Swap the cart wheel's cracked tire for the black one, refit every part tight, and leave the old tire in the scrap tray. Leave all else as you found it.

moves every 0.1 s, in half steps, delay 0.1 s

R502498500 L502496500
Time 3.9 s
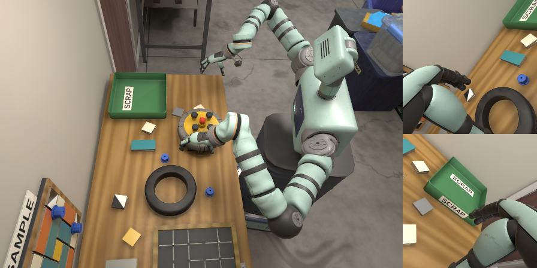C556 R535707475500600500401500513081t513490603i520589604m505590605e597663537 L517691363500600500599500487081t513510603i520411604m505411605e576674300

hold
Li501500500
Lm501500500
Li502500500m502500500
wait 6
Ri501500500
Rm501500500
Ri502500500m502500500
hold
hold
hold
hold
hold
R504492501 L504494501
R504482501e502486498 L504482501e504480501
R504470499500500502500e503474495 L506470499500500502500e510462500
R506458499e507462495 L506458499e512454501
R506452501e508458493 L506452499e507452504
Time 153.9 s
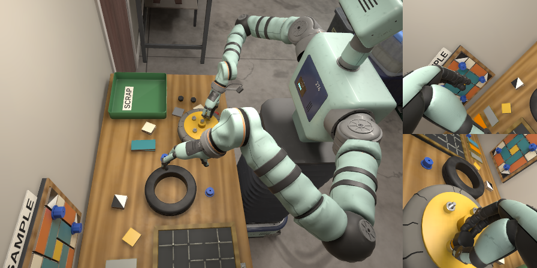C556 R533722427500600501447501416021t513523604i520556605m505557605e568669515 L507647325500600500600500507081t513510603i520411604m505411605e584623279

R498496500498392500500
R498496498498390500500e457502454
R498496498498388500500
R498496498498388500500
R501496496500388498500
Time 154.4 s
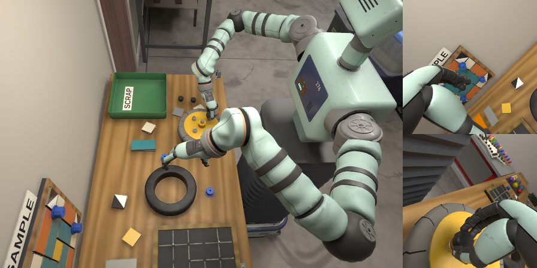C556 R533722427500600500545500411021t514523604i520556605m505557605e556662507 L507647325500600500600500507081t513510603i520411604m505411605e584623279

R501496494500388500500
R503496495500388500500
R503494497502388500500
R503494497502390500500t497516495
R505496495500388500500
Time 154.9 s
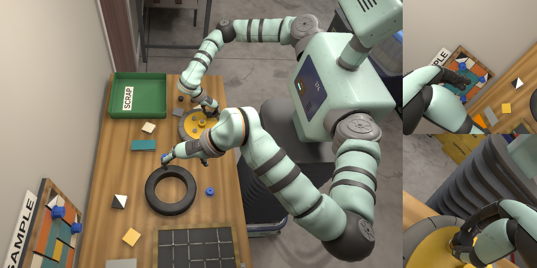C556 R532722427500600500600500494021t514523604i521556605m505557605e544661485 L507647325501600500600499507081t513510603i520411604m505411605e584623279

R505496497500396500500t498512496i499494498m500493498
R505496497500436500500t499504499i500498499m500498499
Rt501500500i500501500m500501500
Rt500499500i500501500m500501500
Rt499498500i500502500m500502500
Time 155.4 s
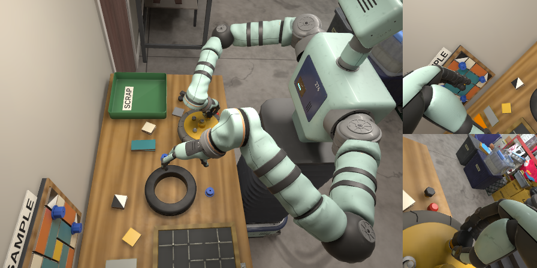C556 R532722426500600500581500559023t515522604i521557605m505558605e540658474 L507647325500600500600500507081t513510603i520411604m505411605e584623279

Rt499498500i500502500m500502500
R502496500t499497500i499502500m500502500
R502496500500506500500t500498500
R502498502500546500500i500501500
R501498504500588500500
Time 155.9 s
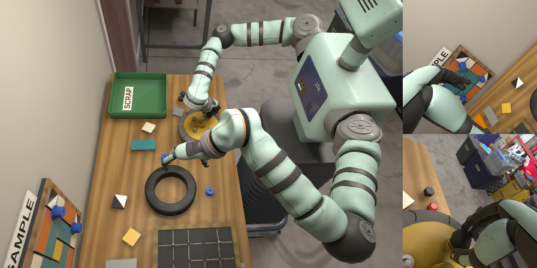C556 R533722426501600500581499558029t514519604i520561605m505561605e540658474 L507647325500600500600500507081t513510603i520411604m505411605e584623279

R501498504500604500500t500499500
R501498504500608502500t499499500
R501498504500610502500i499501500m500501500
R501498504498610500500t499499500
R503498503498608500500
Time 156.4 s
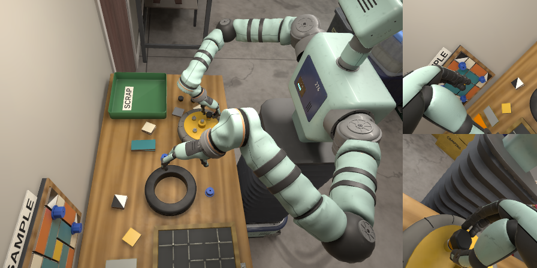C556 R532722426500600501594501467030t514518604i521561605m505561605e546661491 L507647325500600500600500507081t513510603i520411604m505411605e584623279

R503498503500608500500
R502498502500610500500
R502498502498610502500
R503498503500608502500
R506498501500608502500
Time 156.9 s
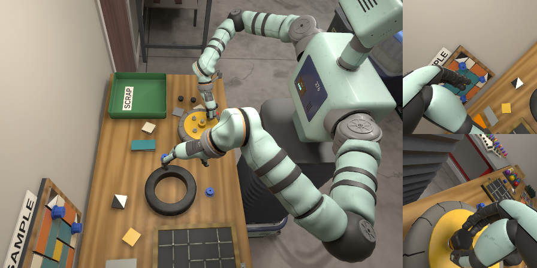C556 R532722427500600501518501402032t513517604i520562605m505562605e560661511 L507647325500600500600500507081t513510603i520411604m505411605e584623279

R507496497498608502500
R507496497498608502500
R502496498500608502500
R500496498499610504500e517592459
R502496498501612504500
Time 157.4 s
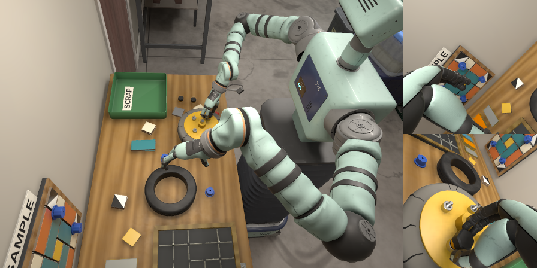C556 R533722427502600500425501434032t513517604i520562605m505562605e568671514 L507647325500600500600500507081t513510603i520411604m505411605e584623279

R502496500502610502500t500502500i500498500m500497500
R502496498502606502500t500504500i500496500m500495500
R502496498503598503500i500496500
R502496498503560503500t500504500i500496500m500495500
R504496499503520503500t500499500i500496500m500499500
